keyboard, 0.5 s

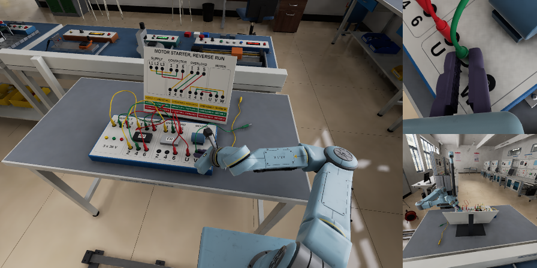R -8 614 423, -66 54 53, 62 -1 79, 10. Base. Head 8 50. Camera 1480, 0 76 64, 100 0 0

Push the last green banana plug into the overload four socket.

> d1 w1 z15
